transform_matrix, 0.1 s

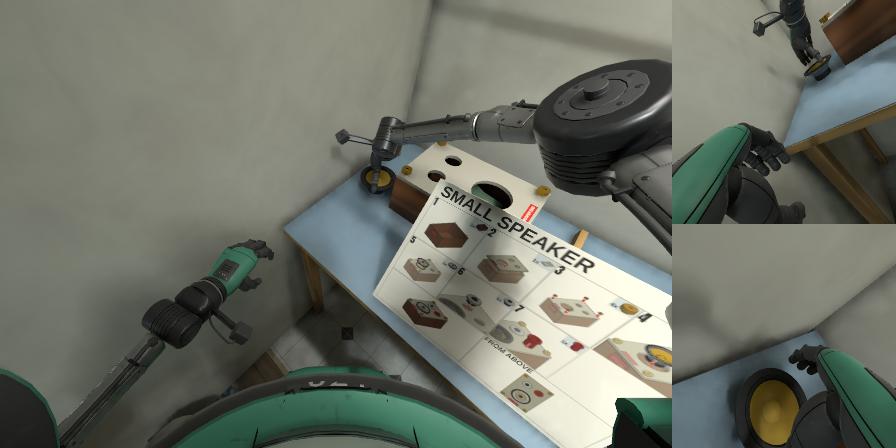R 665 -130 61, 0 -1 -100, 97 -24 0, 96, tips 15 -23 117, 21 116 118, 4 117 119, -12 118 115, -28 115 94. L 369 166 37, 39 -15 -91, -84 35 -41, 46, tips 15 -17 124, 21 -77 125, 4 -77 125, -13 -77 121, -27 -79 109. Base. Head 0 50. Camera 107 -10 572, 59 1 -81, 0 -100 -1
right matrix: 0.244 0.970 -0.003 0.665 0.970 -0.244 -0.013 -0.130 -0.014 0.000 -1.000 0.061; gripper: 0.096; thumb: 0.015 -0.023 0.117; index: 0.021 0.116 0.118; middle: 0.004 0.117 0.119; ring: -0.012 0.118 0.115; little: -0.028 0.115 0.094
left matrix: -0.376 -0.843 0.385 0.369 -0.927 0.346 -0.148 0.166 -0.008 -0.413 -0.911 0.037; gripper: 0.046; thumb: 0.015 -0.017 0.124; index: 0.021 -0.077 0.125; middle: 0.004 -0.077 0.125; ring: -0.013 -0.077 0.121; little: -0.027 -0.079 0.109
base: 0.000 0.000 0.000
head: -0.002 0.872

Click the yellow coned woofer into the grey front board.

right matrix: 0.245 0.970 -0.001 0.664 0.970 -0.245 -0.013 -0.130 -0.013 0.002 -1.000 0.050; index: 0.022 0.116 0.118; ring: -0.013 0.118 0.114
left matrix: -0.376 -0.843 0.385 0.369 -0.927 0.345 -0.148 0.166 -0.008 -0.413 -0.911 0.037; index: 0.021 -0.078 0.126; middle: 0.004 -0.078 0.125; little: -0.028 -0.079 0.109
